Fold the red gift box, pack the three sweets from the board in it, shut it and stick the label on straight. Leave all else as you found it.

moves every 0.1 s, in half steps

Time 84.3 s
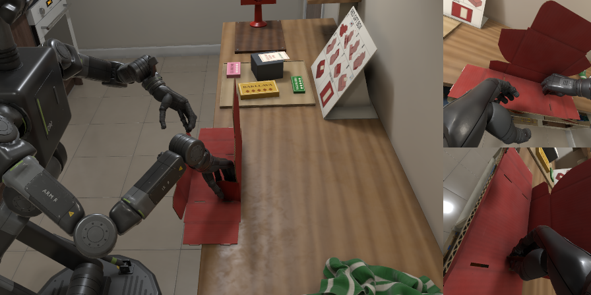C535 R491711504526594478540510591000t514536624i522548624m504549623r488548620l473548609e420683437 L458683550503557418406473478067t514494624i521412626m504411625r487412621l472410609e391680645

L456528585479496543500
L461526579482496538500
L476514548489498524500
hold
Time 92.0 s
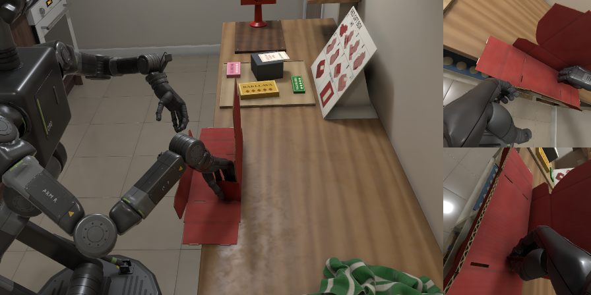C535 R491711503526594478540510591000t514536624i522548624m504548623r488548620l473548609e420683437 L451692568487541410422440484068t515495625i521412626m504411625r487412621l472410609e375679651

L551552503497500510500
L553526499508510502500
L550506495516522495500
L549492490521528491500
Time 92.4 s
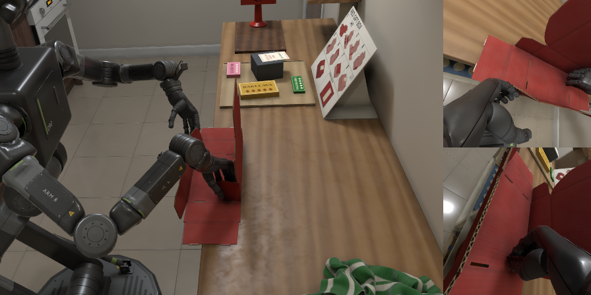C535 R491711503526594478540511591000t514536624i522548624m504548623r488548620l473548609e420683437 L460699569479543412422438488068t515495625i521412626m504411625r487412621l472410609e384683646

L544492483524530490500
L539490474525530488500
L535492469523530487500
L529492463523530487500
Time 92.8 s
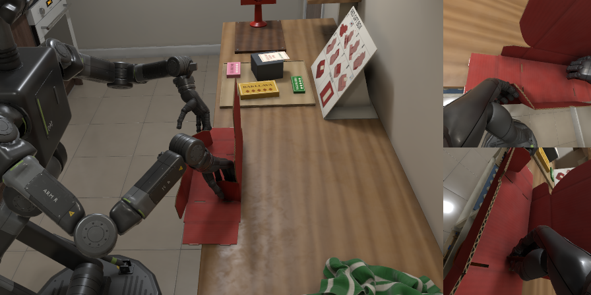C535 R491711504526594478540511591000t514536624i522548624m504548623r488548620l473548609e420683437 L467698565466558426416446496068t515495625i520412626m504411625r487412621l472410609e399682640

L521496461523530487500i501499499
L516496458521530486500
L509498459517530486500i502499500
L501500460515530485500
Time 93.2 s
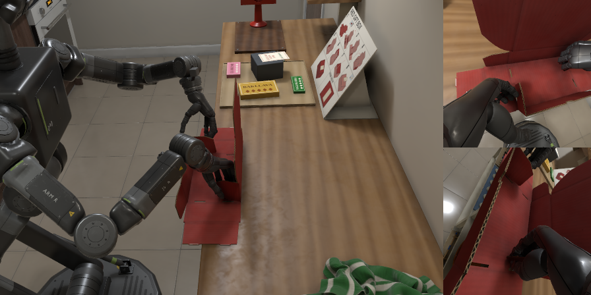C535 R491711503526594478540510591000t514536624i522548624m504548623r488548620l473548609e420683437 L470697558458571444412454507068t515495625i521412625m504411625r487412621l472410609e410680633

L494502460515530485500
L487502461516532484500
L479502463517532482500
L472504469517530482500
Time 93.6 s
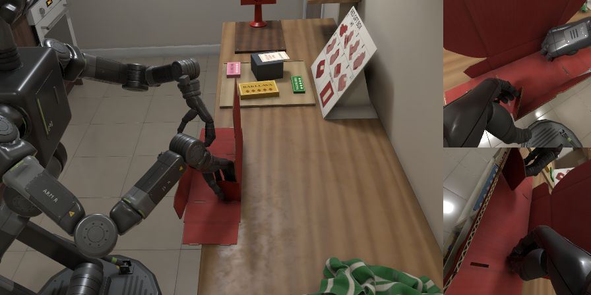C535 R491711503526594478540510591000t514536624i522548624m504548623r488548620l473548609e420683437 L467698552457582462410462522068t515495625i522412625m504411625r487412621l472410609e415679628

L470508475513528484500
L480506482507520490500i499500500
L497498494502506496500
L523474512498492504500
